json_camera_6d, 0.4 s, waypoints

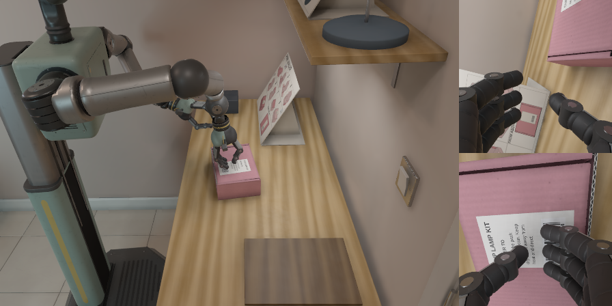R 0 29 1367, 18 81 56, -98 22 -1, 14, tips 0 -17 145, 23 14 146, 0 15 147, -23 15 147. L -75 -133 1501, 91 41 -2, -36 84 40, 28, tips 0 24 145, 23 -22 147, 0 -22 147, -23 -22 147. Base. Camera 903, -4 -82 -57
{"right": {"position": [0.000, 0.029, 1.367], "rotation": [0.130, 0.547, -0.827, -0.976, 0.220, -0.008], "gripper": 0.014, "thumb": [0.000, -0.017, 0.145], "index": [0.023, 0.014, 0.146], "middle": [0.000, 0.015, 0.147], "ring": [-0.023, 0.015, 0.147]}, "left": {"position": [-0.075, -0.133, 1.501], "rotation": [-0.183, 0.359, -0.915, -0.365, 0.840, 0.402], "gripper": 0.028, "thumb": [0.000, 0.024, 0.145], "index": [0.023, -0.022, 0.147], "middle": [0.000, -0.022, 0.147], "ring": [-0.023, -0.022, 0.147]}, "base": [0.000, 0.000, 0.000]}

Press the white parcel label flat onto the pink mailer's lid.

{"right": {"position": [-0.021, 0.044, 1.374], "rotation": [0.138, 0.544, -0.828, -0.973, 0.231, -0.011], "gripper": 0.014, "thumb": [0.000, -0.017, 0.144], "index": [0.023, 0.015, 0.146], "middle": [0.000, 0.015, 0.147], "ring": [-0.023, 0.016, 0.147]}, "left": {"position": [-0.076, -0.133, 1.501], "rotation": [-0.183, 0.360, -0.915, -0.364, 0.840, 0.403], "gripper": 0.029, "thumb": [0.000, 0.024, 0.145], "index": [0.023, -0.022, 0.147], "middle": [0.000, -0.022, 0.146], "ring": [-0.023, -0.022, 0.147]}, "base": [0.000, 0.000, 0.000]}
